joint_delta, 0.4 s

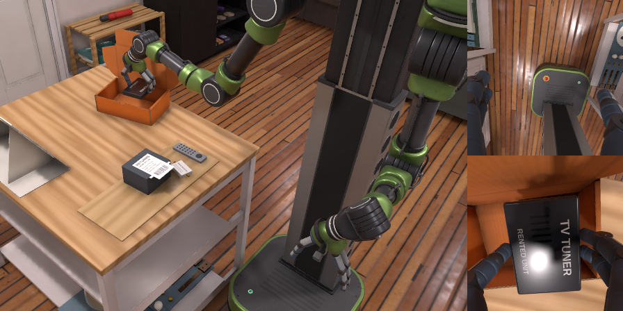R joints 90 21 83 1 -63 160, 60 -814 121, -20 -6 -98, -28 96 0, 80, tips 0 -49 145, 12 48 147, -12 48 147. L joints 5 -15 126 42 -105 99, 365 174 118, 5 0 -100, 4 -100 0, 126, tips 0 75 145, 12 -74 147, -12 -74 147. Torso joints 668. Base. Camera 1098 394 1051, -64 -45 -63, -61 79 6

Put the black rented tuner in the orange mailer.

R505489428517581473485t500515499i500488500m500488500 Lt500500500i500500500m500500500 B500500500
